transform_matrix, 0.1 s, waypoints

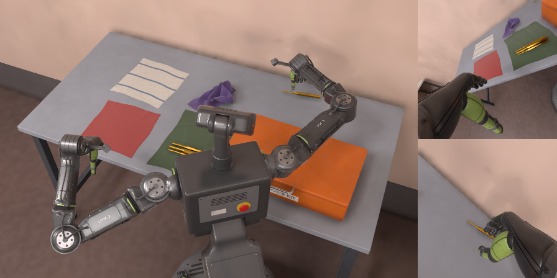R 569 -479 143, 0 0 -100, 86 -50 0, 34, tips 15 22 124, 21 71 125, 4 71 125, -12 72 122, -28 73 109. L 270 401 232, 0 0 -100, -94 35 0, 96, tips 15 12 123, 21 -106 124, 4 -106 125, -13 -107 122, -28 -104 102. Base. Camera -917 248 1562, 66 -15 -74, -24 -97 -2
right matrix: 0.502 0.865 -0.001 0.569 0.865 -0.502 0.002 -0.479 0.001 -0.003 -1.000 0.143; gripper: 0.034; thumb: 0.015 0.022 0.124; index: 0.021 0.071 0.125; middle: 0.004 0.071 0.125; ring: -0.012 0.072 0.122; little: -0.028 0.073 0.109
left matrix: -0.351 -0.936 -0.002 0.270 -0.936 0.351 0.003 0.401 -0.002 0.003 -1.000 0.232; gripper: 0.096; thumb: 0.015 0.012 0.123; index: 0.021 -0.106 0.124; middle: 0.004 -0.106 0.125; ring: -0.013 -0.107 0.122; little: -0.028 -0.104 0.102
base: 0.000 0.000 0.000

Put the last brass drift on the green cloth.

right matrix: 0.480 0.877 0.001 0.592 0.877 -0.480 -0.004 -0.525 -0.003 0.002 -1.000 0.123; index: 0.021 0.072 0.125; little: -0.028 0.074 0.109
left matrix: -0.342 -0.940 -0.003 0.270 -0.940 0.342 0.006 0.401 -0.004 0.004 -1.000 0.232
